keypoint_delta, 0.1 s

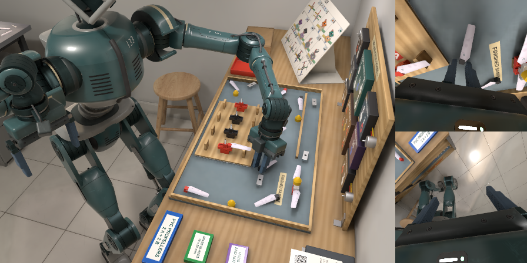R -342 530 554, 0 100 0, -66 0 -75, 110. L 171 786 752, -15 98 -10, 59 0 -81, 20. Base. Camera 1589, -2 65 76, 100 3 0

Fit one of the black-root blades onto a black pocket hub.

R500500500 L499504500501500500501500500 B500500500
